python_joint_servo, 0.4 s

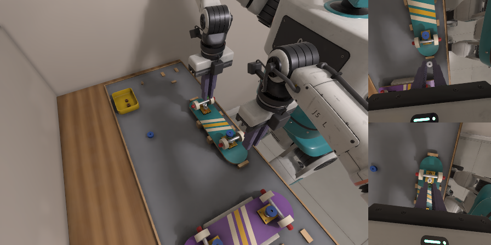R joints 119 38 -108 127 -72 77 -13, 332 -130 126, 0 0 -100, -99 -11 0, 12. L joints 98 35 -82 129 103 -96 11, 306 105 143, 0 0 -100, -99 -10 0, 17. Torso joints 305. Base. Camera 564 297 588, -19 -58 -79, -94 34 -2
right.servo_j([2.069, 0.669, -1.893, 2.216, -1.258, 1.349, -0.229])
right.gripper.move(0.012)
left.servo_j([1.704, 0.615, -1.429, 2.252, 1.796, -1.668, 0.189])
left.gripper.move(0.017)
torso.move(0.305)
base.move(0.000, 0.000, 0.000)

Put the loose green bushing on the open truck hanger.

right.servo_j([2.056, 0.659, -1.933, 2.224, -1.295, 1.310, -0.218])
right.gripper.move(0.000)
left.servo_j([1.703, 0.615, -1.430, 2.251, 1.794, -1.668, 0.189])
left.gripper.move(0.000)
